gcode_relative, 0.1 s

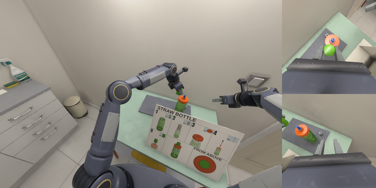R 575 -361 258, 64 23 -73, 34 -94 0, 30. L 618 -135 252, 25 -50 -83, -90 -44 0, 35. Base. Camera 55 17 685, 73 17 -67, 23 -97 0

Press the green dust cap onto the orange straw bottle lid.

T2 G91 G1 X0.7 Y-2.0 Z0.5 A-0.3 B0.1 C-0.5 S0.0
